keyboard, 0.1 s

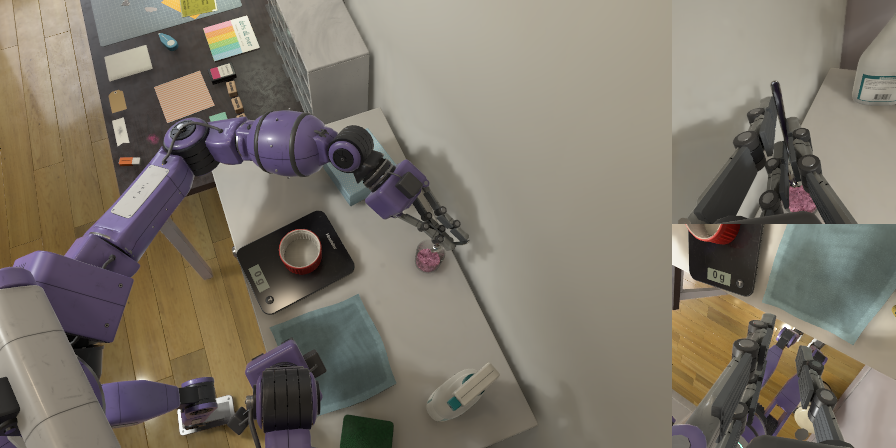R -124 866 132, -17 94 31, 45 35 -82, 30. L 178 875 363, 73 40 -56, -60 -1 -80, 6. Camera 1040, -3 91 41, 100 4 0

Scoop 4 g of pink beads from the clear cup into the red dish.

L> a2 f9 s1 k1 l2 x2
